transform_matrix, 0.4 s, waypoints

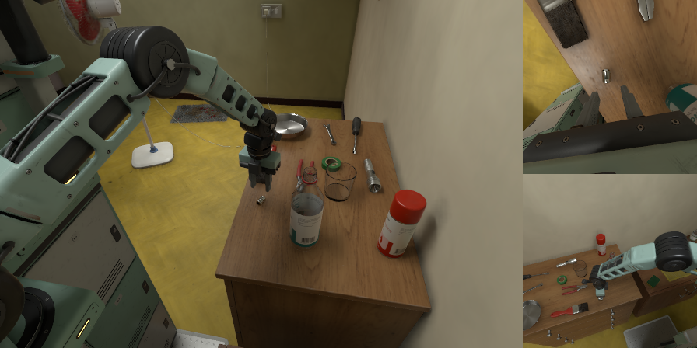R 463 441 89, 0 -1 -100, 98 -21 0, 39. Camera 607 -198 679, -16 75 -64, 98 19 -3
matrix: 0.215 0.977 -0.002 0.463 0.977 -0.215 -0.006 0.441 -0.007 0.000 -1.000 0.089; gripper: 0.039

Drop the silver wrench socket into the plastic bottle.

matrix: 0.443 0.897 -0.004 0.465 0.897 -0.443 -0.003 0.459 -0.004 -0.002 -1.000 0.035
